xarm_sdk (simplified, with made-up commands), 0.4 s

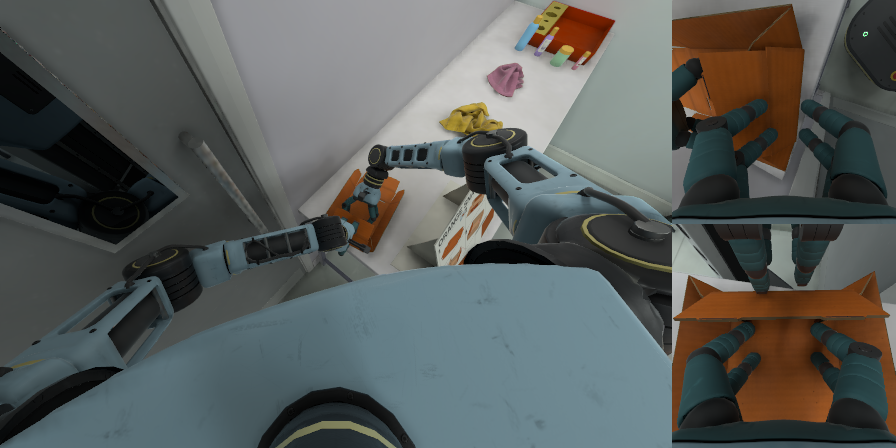R 393 -178 28, -43 47 -77, 74 67 0, 57, tips 20 -38 131, 19 36 131, -19 39 131, -19 -36 131. L 339 -120 58, 26 -29 -92, -63 67 -39, 34, tips 19 25 131, 19 -25 131, -19 -15 131, -19 26 131. Base. Head -17 66. Camera 105 -17 717, 39 -12 -91, -30 -95 0
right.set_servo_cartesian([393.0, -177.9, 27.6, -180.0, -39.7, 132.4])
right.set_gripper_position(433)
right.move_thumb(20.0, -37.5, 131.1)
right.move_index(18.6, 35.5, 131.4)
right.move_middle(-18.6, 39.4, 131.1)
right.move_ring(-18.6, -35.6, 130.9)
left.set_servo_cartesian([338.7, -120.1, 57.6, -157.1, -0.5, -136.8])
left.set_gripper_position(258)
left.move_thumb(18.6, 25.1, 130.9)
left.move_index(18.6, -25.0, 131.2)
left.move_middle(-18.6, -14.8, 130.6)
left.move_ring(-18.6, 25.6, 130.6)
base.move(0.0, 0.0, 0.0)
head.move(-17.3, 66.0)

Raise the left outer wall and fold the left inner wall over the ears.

right.set_servo_cartesian([389.1, -175.9, 16.8, -179.6, -40.2, 132.1])
right.set_gripper_position(418)
right.move_thumb(18.9, -36.1, 131.4)
right.move_index(18.6, 36.7, 131.3)
right.move_middle(-18.6, 47.4, 131.1)
right.move_ring(-18.6, -55.3, 130.1)
left.set_servo_cartesian([341.1, -119.8, 58.9, -158.1, 0.2, -136.7])
left.set_gripper_position(202)
left.move_thumb(18.6, 25.3, 131.1)
left.move_index(18.6, -17.6, 131.2)
left.move_middle(-18.6, -25.1, 131.3)
left.move_ring(-18.6, 25.5, 131.2)
base.move(0.1, -0.1, 0.0)
head.move(-17.2, 65.8)
